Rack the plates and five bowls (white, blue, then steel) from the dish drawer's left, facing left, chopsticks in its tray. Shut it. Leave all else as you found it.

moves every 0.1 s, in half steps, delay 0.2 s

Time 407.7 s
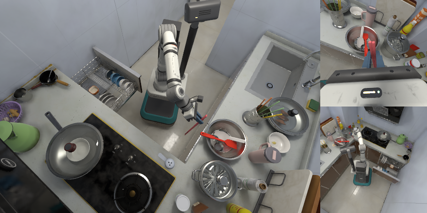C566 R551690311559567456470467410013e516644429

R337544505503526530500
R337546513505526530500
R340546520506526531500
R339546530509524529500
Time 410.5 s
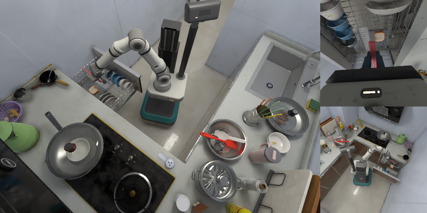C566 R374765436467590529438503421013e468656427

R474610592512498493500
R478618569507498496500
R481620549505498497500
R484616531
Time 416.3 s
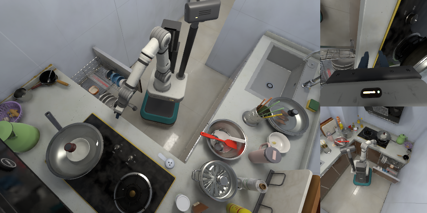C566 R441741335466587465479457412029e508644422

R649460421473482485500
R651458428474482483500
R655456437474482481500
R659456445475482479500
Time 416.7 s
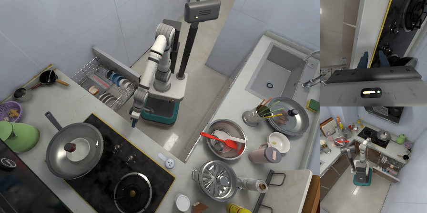C566 R476731316482581444485441420032e514644428

R661452453475484477504
R663450462477484475500
R665448469478482474506
R667446478478484472500
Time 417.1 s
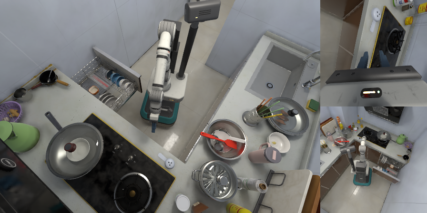C566 R506722307498572431484432429036e516644434

R667444486479484470500
R666440496479484468500
R665438502482486466503
R665434510484488465500
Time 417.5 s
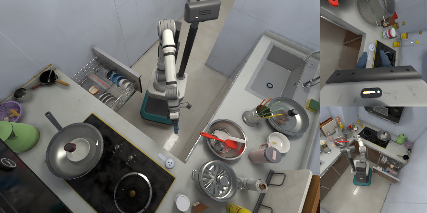C566 R541710304521559422477425438038e515644437

R663434516487488463500
R663432524489490462500
R662432530490492460504
R662432538493494457500
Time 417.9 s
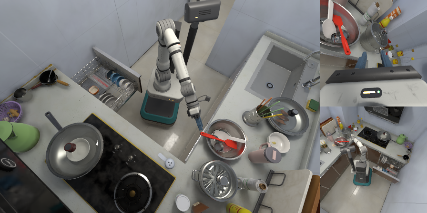C566 R579695308542541419460428443045e514644436

R661430542497494456500
R659434548501498457500
R658442554503500455505
R654454559507504456500
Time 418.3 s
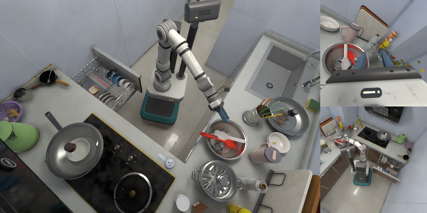C566 R608683315552526419442441444045e517644431

R651464562511508457500
R649482570515512458500
R644502575518516461505
R633526582521522466500
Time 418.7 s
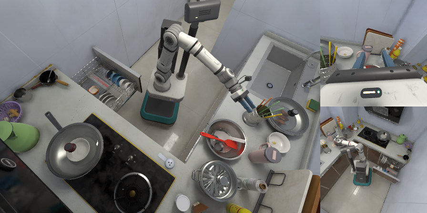C566 R640676329553515417424466445050e530645424

R622546588524524473500
R608564594523526481500
R592580599522528487504
R577594601521530491500
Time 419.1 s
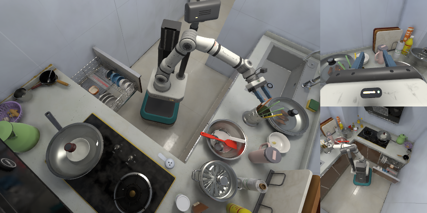C566 R666685348541520411410492457055e554652423

R562598597519528497500
R544590569516524500500
R532578537512518501500
R519552499506510502500
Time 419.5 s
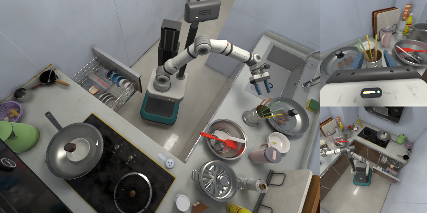C566 R681707368521533408402500478059e576664428

R510528478
R504508478
R502502492
hold
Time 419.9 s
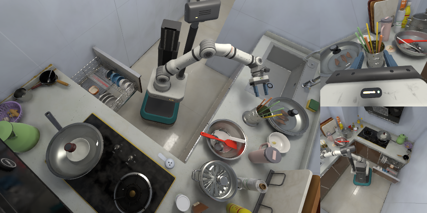C566 R683713366518534408402500481059e582669427

hold
R499500487
R500504475500496500500
R503508466
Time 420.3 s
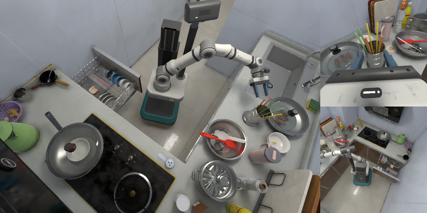C566 R683713364519534408402500480059e582669427

R503508464500496500500
R505510464
R504510468
R507510475
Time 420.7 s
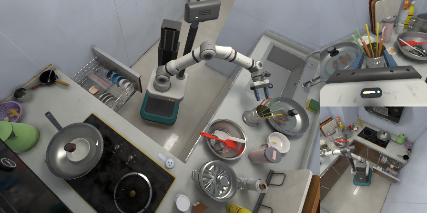C566 R684715357521534408403500478059e582670424

R505508481
R503502488
hold
hold
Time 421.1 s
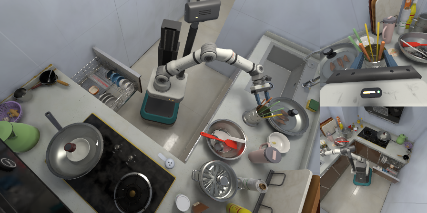C566 R685716353521534408403500478059e584671422

R500500500500500500460
R498500499500500500460
R500500500500500500460
R500498500500500500460
R500500500500500500468
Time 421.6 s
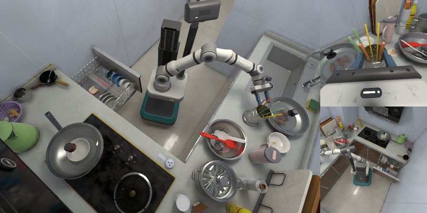C566 R685716353521534408403500478042e584671421

hold
hold
hold
hold
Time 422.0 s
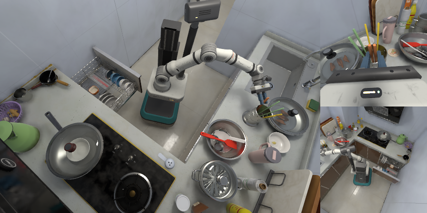C566 R685717353521534408403500478013e584671421

hold
R499480502
R499456504
R497424510
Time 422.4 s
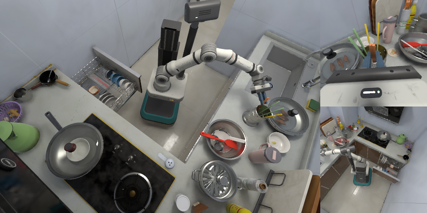C566 R685714353521534408403500478013e584671422

R496400514
R493376519
R490360522
R478362529
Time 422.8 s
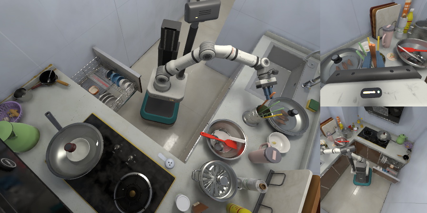C566 R684695356521534408403500478013e580667423

R457378530
R417418503496504501500
R382458463491510502500
R374474411486514505500
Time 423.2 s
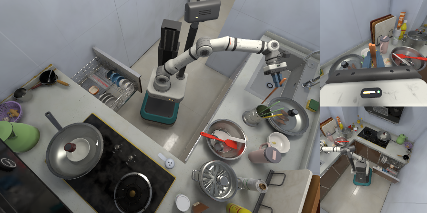C566 R674670360520533408402499479013e570660426

R383474376484516506500
R383476362483518508500
R374474366483520510500
R366472374482520512500
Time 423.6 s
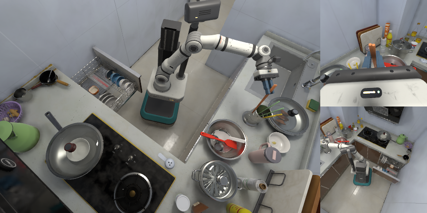C566 R648664337508524403401493490013e554652421

R362476381484518514500
R352478393485518517500
R346480402485518519500
R339484410487518519500
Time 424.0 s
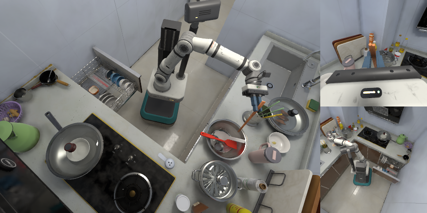C566 R614658309491510401402481507013e541648417

R335488420489518520500
R330492433490518522500
R327496442491518525500
R322500453495518528500
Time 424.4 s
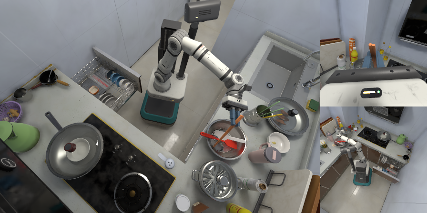C566 R578656293478500402408467521013e529646418

R319506463497518528500
R318512475501518529500
R318518485504518532500
R318524500508516533500
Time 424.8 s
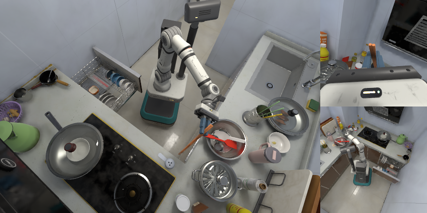C566 R544657286468493405418451531013e520644423

R320532509512516532500
R323542520517518531500
R327550529521518530500
R330558542525516529500
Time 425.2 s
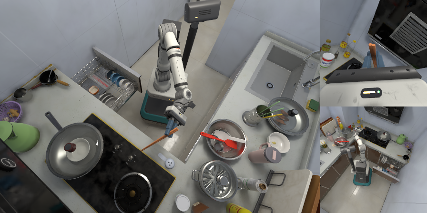C566 R505664288459492409437431534013e516644431

R334566552530516528500
R340576559535516526500
R346584565538514522500
R354590576541514519500
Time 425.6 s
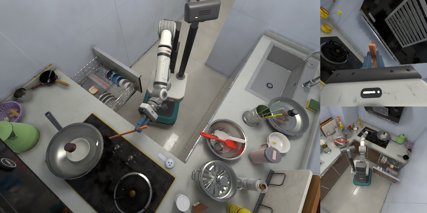C566 R466680300449504414458411521013e516644435

R360594585545514516500
R366598593546514512500
R370600600547514508500
R377604608550514505500
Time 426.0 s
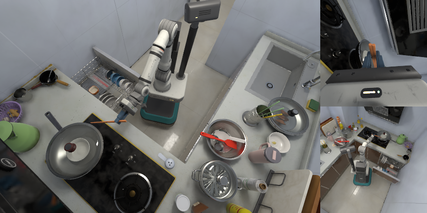C566 R440697317442522422469405497013e517644435

R385604617551514501500
R391604624550514499500
R398602630551512495500
R404600638552512493500
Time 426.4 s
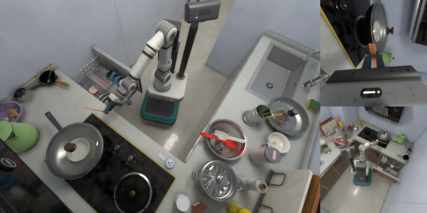C566 R413722345434549443468413463013e513644430

R408598645551512488500
R414594653551512486500
R419590659550510484500
R424584662550510484500
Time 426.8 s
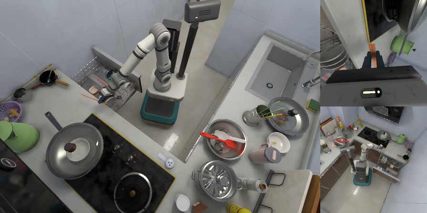C566 R397741371435569467459432440013e502645425

R430582666550510482500
R436578667548510482500
R439576668546510481500
R444574667547508479500
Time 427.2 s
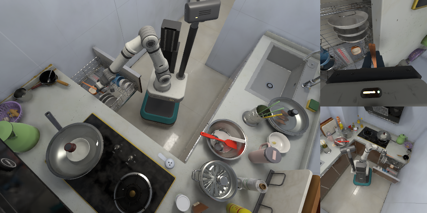C566 R382761410446584501447466422013e485649424

R446576666547506479500
R450580660544506481500
R453590647539504483500
R460608614530502487500
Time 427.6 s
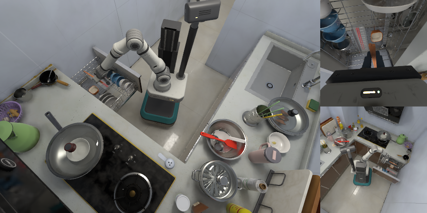C566 R373775441458587527441497419013e463658429

R467622578520502493500
R474620543511502497500
R480606522
R485580509502500501500
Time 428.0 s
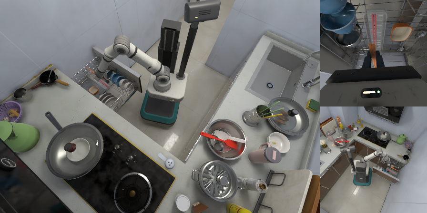C566 R366802460465584541440514421013e443675434

R491554504
R496526501
hold
hold
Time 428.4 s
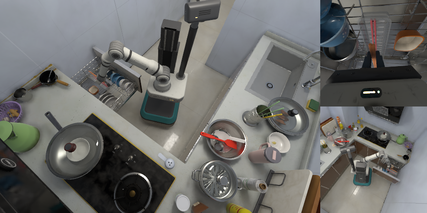C566 R364812461465584542440514421013e435684434

R499518496
R496538493
R494552492500502500500
R495554495
